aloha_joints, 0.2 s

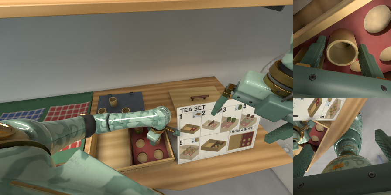R joints 132 34 -109 122 146 -92 120, 343 -116 389, 0 1 -100, -21 -98 -1, 110. L joints 35 23 -62 103 80 -122 6, 360 94 46, 0 1 -100, -99 15 0, 57. Torso joints 406. Base. Head 25 48. Camera 116 33 641, 61 28 -74, 42 -91 0
[0.616, 0.400, -1.082, 1.805, 1.391, -2.122, 0.099, 0.52, 2.303, 0.592, -1.903, 2.137, 2.547, -1.602, 2.088, 1.00, 0.406, 0.000, 0.000, 0.000, 0.435, 0.837]

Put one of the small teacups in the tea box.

[0.619, 0.401, -1.083, 1.810, 1.399, -2.129, 0.107, 0.57, 2.303, 0.592, -1.903, 2.137, 2.547, -1.602, 2.088, 1.00, 0.406, 0.000, 0.000, 0.000, 0.435, 0.837]
